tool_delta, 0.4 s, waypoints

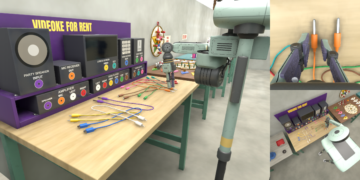R 235 339 1167, 13 99 -9, -56 0 -83, 24. Base. Camera 369, 0 31 95, 100 -1 0

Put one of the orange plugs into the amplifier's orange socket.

R498500512500500500500 B500500500
